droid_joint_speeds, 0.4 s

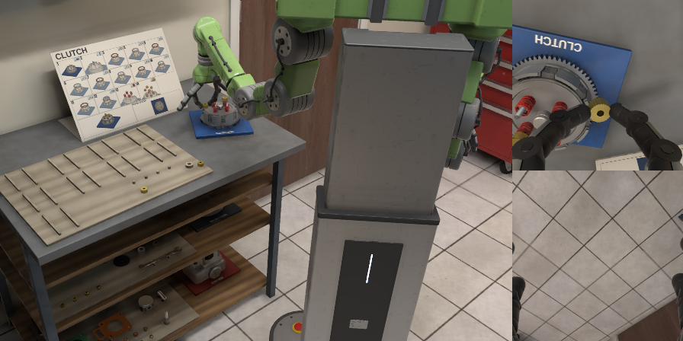R joints 20 -34 56 97 105 165 -6, 349 -296 85, 0 0 -100, 0 100 0, 126, tips 18 -74 147, 18 74 147, -18 74 147, -18 -74 147. L joints 36 13 36 70 104 165 5, 462 477 118, -1 0 -100, -46 89 0, 126, tips 18 102 129, 18 -104 128, -18 -13 146, -18 18 150. Torso joints 740. Base. Camera -1206 246 976, 83 3 -55, 6 -100 3

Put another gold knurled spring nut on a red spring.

[0.00, 0.00, 0.00, 0.01, 0.00, 0.00, 0.00, 0.00, 0.000, 0.000, 0.000, 0.000, 0.000, 0.000, 0.000, 0.000, 0.000, 0.000, 0.000, 0.000, -0.26, 0.85, -1.01, 0.09, 0.24, -0.27, 1.63, 0.00, 0.000, 0.000, 0.000, 0.000, 0.000, 0.000, 0.000, 0.000, 0.000, 0.000, 0.000, 0.000, 0.000, 0.000, 0.000, 0.000]
